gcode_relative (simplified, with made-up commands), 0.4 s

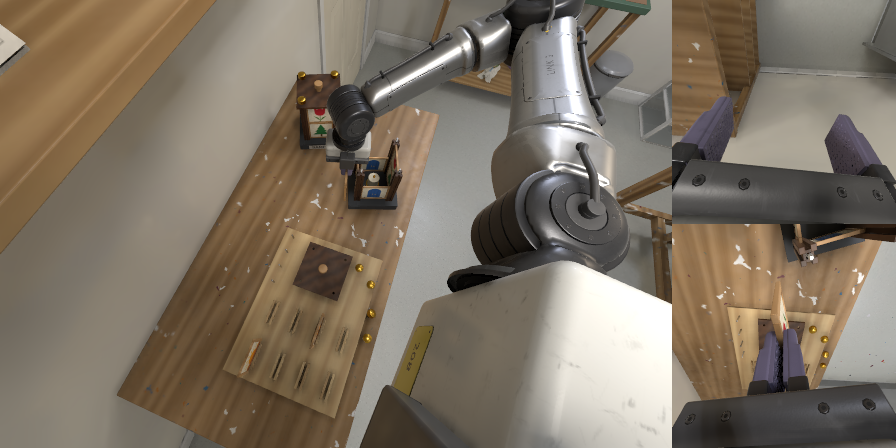R 336 -394 303, 0 0 -100, -92 -40 0, 4. L 279 518 287, 0 0 -100, 0 100 0, 94. Base. Head -62 68. Camera 186 -50 862, 17 -33 -93, -89 -46 0

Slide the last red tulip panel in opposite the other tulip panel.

T1 G91 G1 X8.6 Y-91.2 Z8.7 A0.1 B-0.2 C2.2 S0.3
